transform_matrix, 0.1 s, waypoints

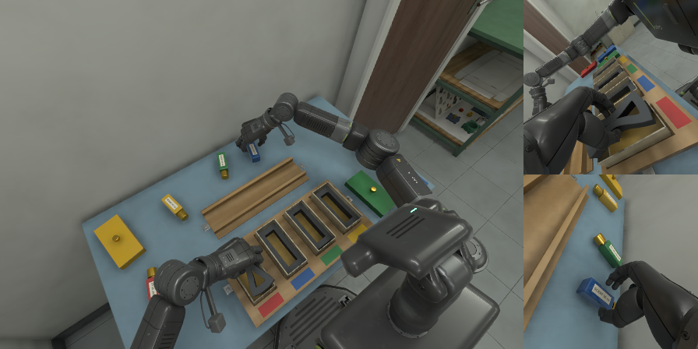R 725 -91 844, 26 -8 -96, 29 96 0, 43, tips 15 18 124, 24 76 125, 6 76 125, -10 40 66, -22 39 60. L 363 166 894, 0 -20 -98, 1 98 -20, 28, tips 15 -25 124, 23 -69 126, 6 -67 125, -10 -40 65, -21 -39 59. Base. Camera 206 227 1586, 45 -31 -84, -58 -81 -1
right matrix: -0.919 0.295 0.263 0.725 0.283 0.956 -0.080 -0.091 -0.275 0.001 -0.961 0.844; gripper: 0.043; thumb: 0.015 0.018 0.124; index: 0.024 0.076 0.125; middle: 0.006 0.076 0.125; ring: -0.010 0.040 0.066; little: -0.022 0.039 0.060
left matrix: -1.000 0.008 0.001 0.363 0.007 0.980 -0.198 0.166 -0.002 -0.198 -0.980 0.894; gripper: 0.028; thumb: 0.015 -0.025 0.124; index: 0.023 -0.069 0.126; middle: 0.006 -0.067 0.125; ring: -0.010 -0.040 0.065; little: -0.021 -0.039 0.059
base: 0.000 0.000 0.000

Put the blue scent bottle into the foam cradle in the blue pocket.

right matrix: -0.921 0.289 0.261 0.725 0.277 0.957 -0.081 -0.091 -0.273 -0.002 -0.962 0.833; gripper: 0.030; thumb: 0.015 0.026 0.124; index: 0.024 0.067 0.125; middle: 0.006 0.067 0.125; ring: -0.010 0.040 0.067; little: -0.021 0.039 0.059
left matrix: -1.000 0.013 -0.003 0.363 0.014 0.983 -0.181 0.167 0.000 -0.181 -0.983 0.884; gripper: 0.027; thumb: 0.015 -0.026 0.124; index: 0.023 -0.069 0.125; ring: -0.010 -0.040 0.064
